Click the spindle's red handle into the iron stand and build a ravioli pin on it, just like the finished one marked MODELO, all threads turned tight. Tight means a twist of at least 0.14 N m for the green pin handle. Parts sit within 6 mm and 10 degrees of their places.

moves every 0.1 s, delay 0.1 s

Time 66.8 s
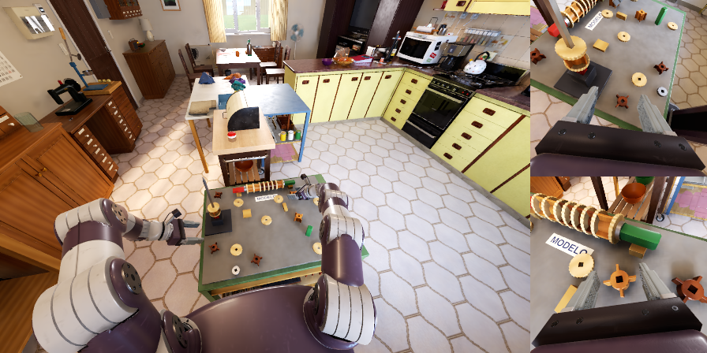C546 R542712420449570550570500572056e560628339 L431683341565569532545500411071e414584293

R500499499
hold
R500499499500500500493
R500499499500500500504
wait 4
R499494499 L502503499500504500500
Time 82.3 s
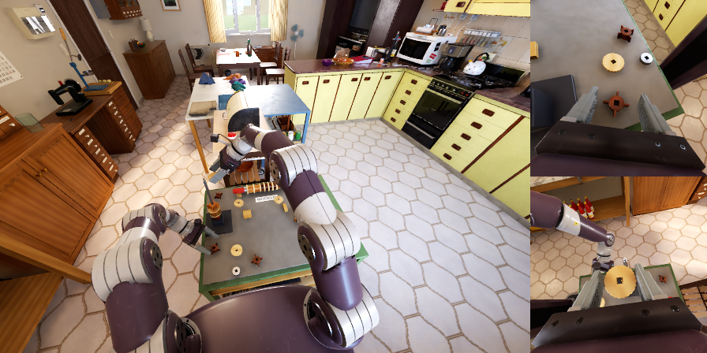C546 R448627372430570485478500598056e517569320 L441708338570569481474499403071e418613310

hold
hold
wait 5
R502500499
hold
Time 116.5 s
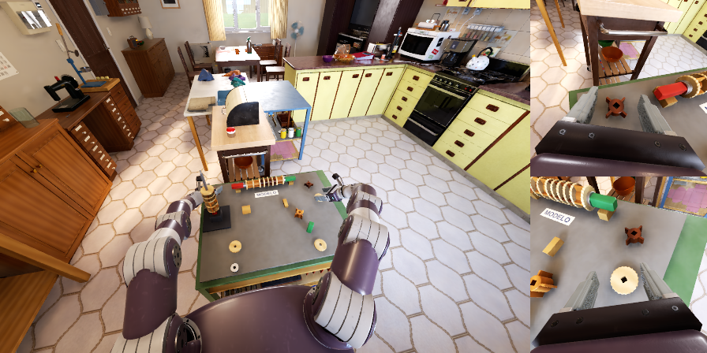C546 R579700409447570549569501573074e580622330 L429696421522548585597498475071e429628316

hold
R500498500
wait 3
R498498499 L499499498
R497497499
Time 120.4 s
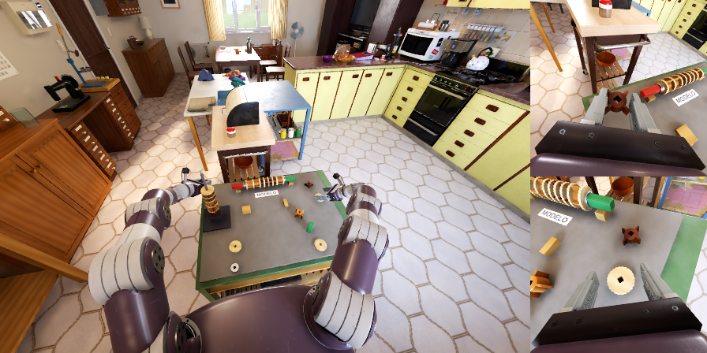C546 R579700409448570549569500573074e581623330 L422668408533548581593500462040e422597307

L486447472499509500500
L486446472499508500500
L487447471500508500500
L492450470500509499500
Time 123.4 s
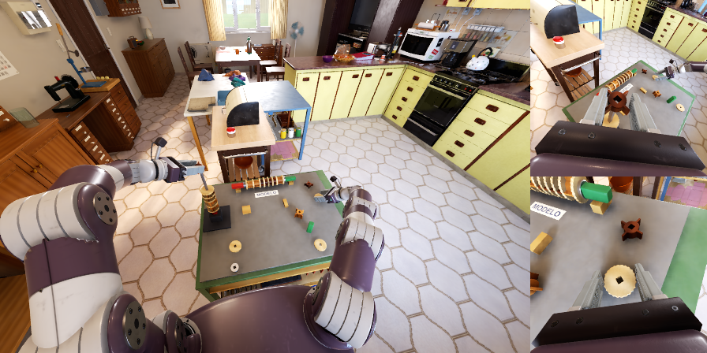C546 R578706410449570550569500572056e579628331 L439615375557548566576499435040e432558280

L500507499
R500499499500500500493 L499506498
L499503499
R499499499500500500504 L499501499
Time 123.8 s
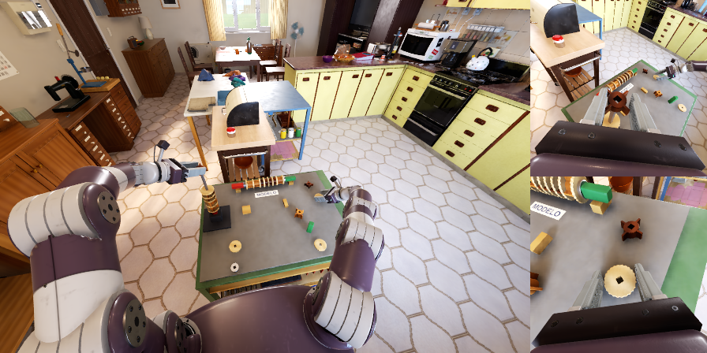C546 R578706411449570549569500572056e580629331 L439618375557548566576499435040e432559281

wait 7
R500499498
hold
hold
hold
R499495498 L500502499
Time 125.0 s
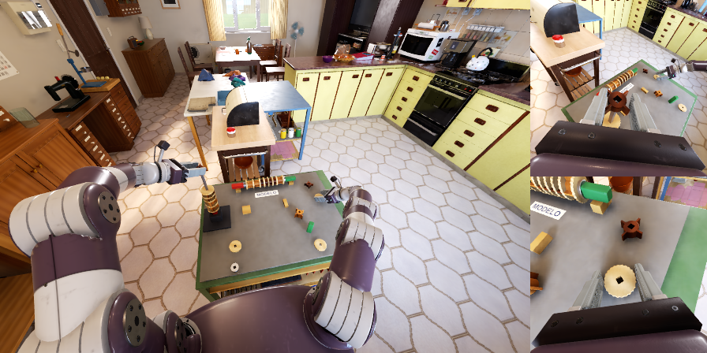C546 R578706410449570549569500572056e580629331 L439618375557548566576499435040e432559281

R498489498 L500506499
R493481498500499500500 L500516498
R487476495500498500500 L499527498
R477470492500497500500 L499538498
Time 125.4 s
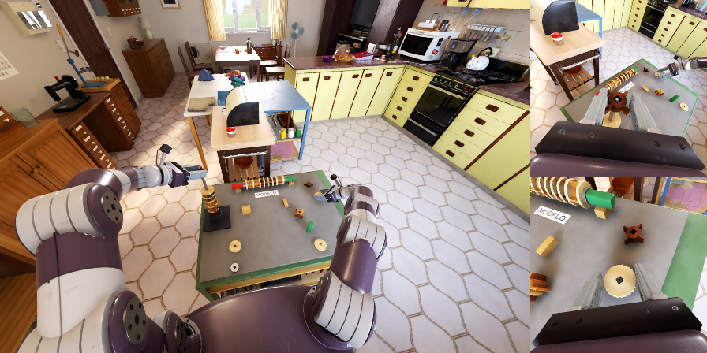C546 R576700410448570549569500573056e578620331 L439625375557548566576499435040e431561283

R468467490500496500500 L499544499
R460466487500494500500 L499541498
R454466485500494501500 L499534498
R450467483499493501500 L499520498
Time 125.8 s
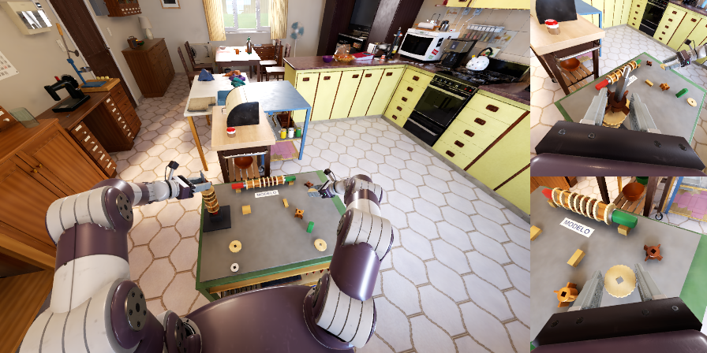C546 R561687405446570546564499577056e571602329 L440642375557548566576498435040e428570288

R449468483499493500500 L500510498500500500531
R450469484500493500500 L500503498
R450469484500493501500
R449468484500493501500
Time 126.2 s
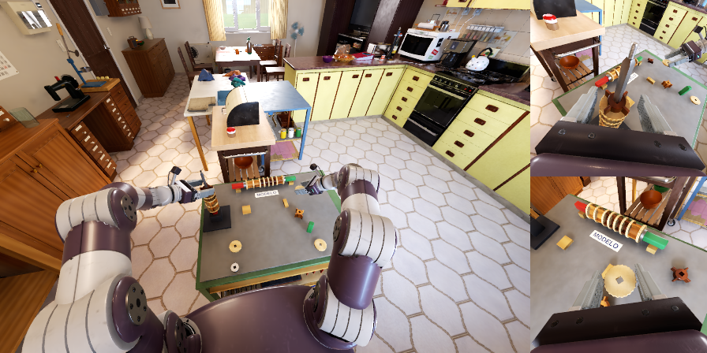C546 R540674398442570541557499582056e560586325 L440645375557548566576498435071e428571290

R450468484500493501500 L499499498
R450468483500493501500 L496498495
R450468483499493501500 L493497491
R450468483499493500500 L490497484500501501500
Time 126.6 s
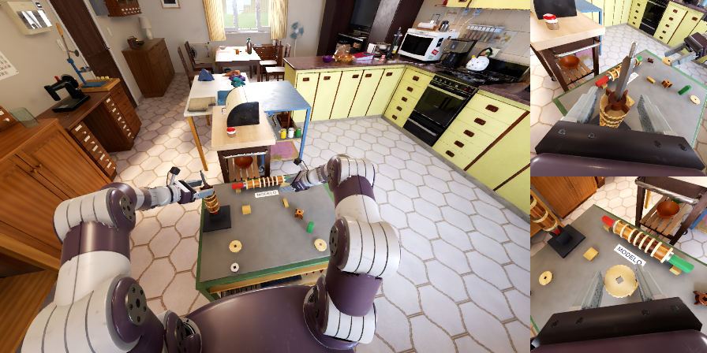C546 R519661392438570535549500587056e549575319 L438645374557548566576498435071e427571288

R450468484500493500500 L488500478500503501500
R450468484500493501500 L489508471500507502500
R451469484500493501500 L493518467499512503500
R450468484500493501500 L502530465499518504500
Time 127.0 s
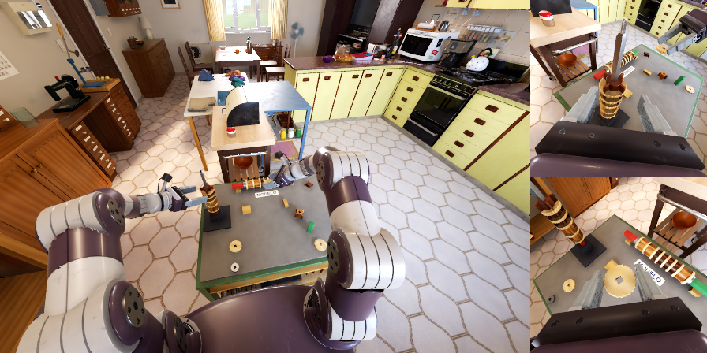C546 R499649386435570529541500591056e539566313 L434648363562550560570501428071e424571286

R450468484500493500500 L512541465498523505503
R452469484500494500500 L521547468498526506500
R451468484500494501500 L528549470498528506500
R451469484500493501500 L534549474498530507500
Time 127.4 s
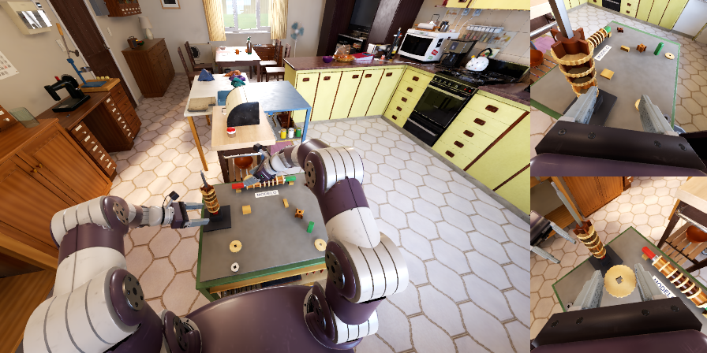C546 R478636379433570524533500594056e532560307 L442667349575557534539503408074e420581292

R452468484500493501500 L538548477498531507500
R453469484500494501500 L540547480498531507500
R454470484500494501500 L540545482498530507500
R460473486500494501500 L534538484498526507500
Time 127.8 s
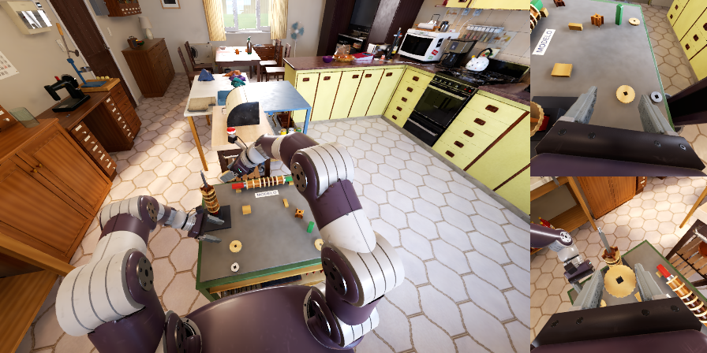C546 R457623372431570517524500597056e524556304 L458688340576565497494502400074e427595304

R468478488500495501500 L527530487499521506500
R478484491500497500500 L519521491500515504500
R485489494500498500500 L513514493500510502500
R493494497 L506506496500505501500
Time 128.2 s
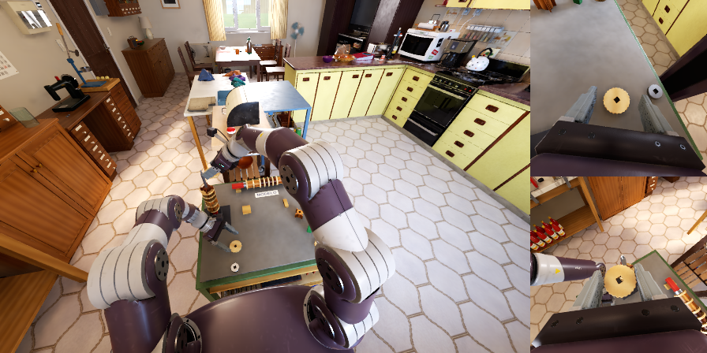C546 R446617369430570514519500598056e520556303 L467698336569569478470500405074e435602310

hold
hold
R501499499 L501499499
hold
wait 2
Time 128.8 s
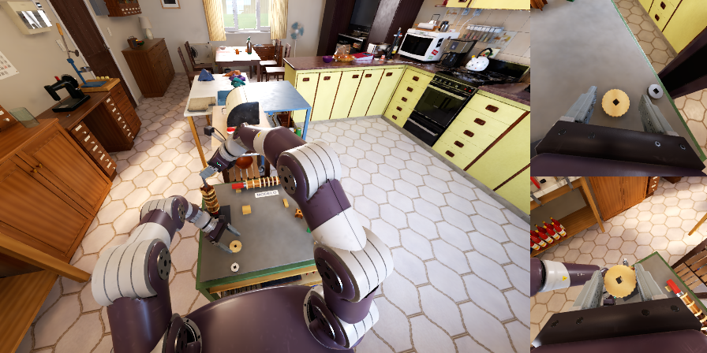C546 R446616369430570513519500598056e520556303 L468699336568569477468500405074e435603310

hold
hold
R502499499 L501499500
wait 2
R501499499
hold
R500499499
R497499501
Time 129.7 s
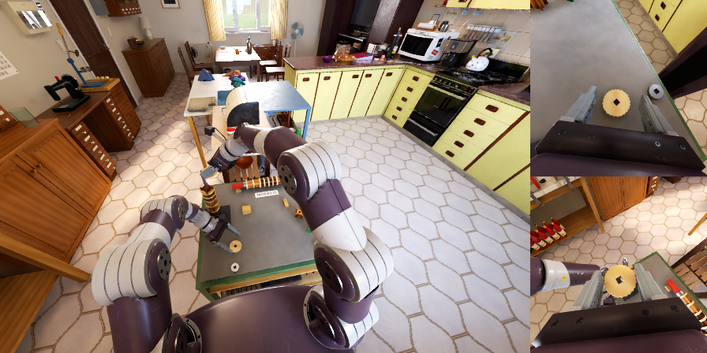C546 R446616369430570513519500598056e520556303 L468699336568569477468500405074e435603310

R492499504
R485500508
R480500510
R480501509
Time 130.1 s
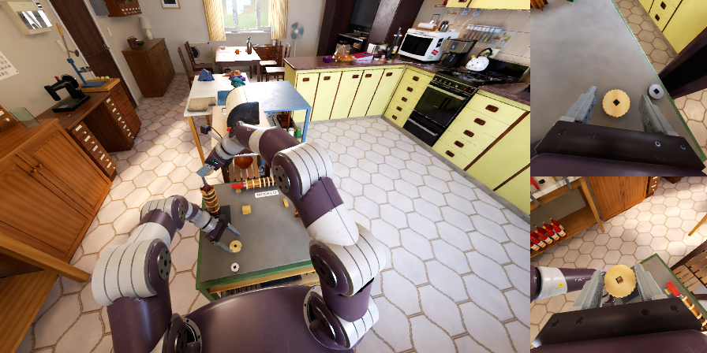C546 R440616372430570513519500598056e516559307 L468699336568569477468500405074e435603310

R485503507501500501500
R492505504
R497507501
R500506499
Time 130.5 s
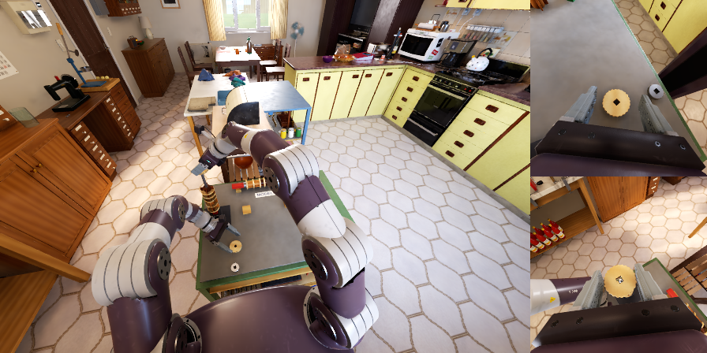C546 R436619374430570513518500598056e513562310 L468699336568569477468500405074e435603310

R501504499
hold
hold
hold
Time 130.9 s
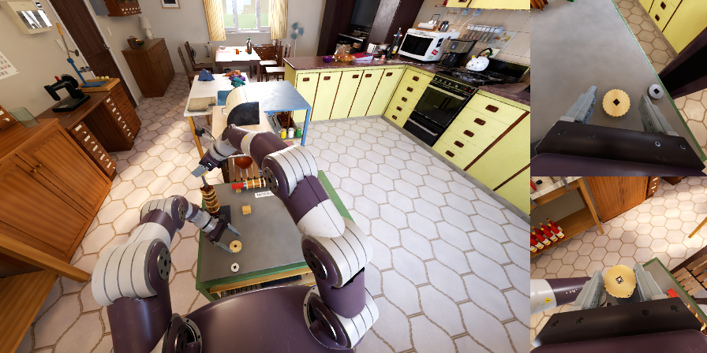C546 R436620375430570514519500598056e513563310 L468699336568569477468500405074e435603310

R500502499
R500506499
R501514499
R501522499
R501531499
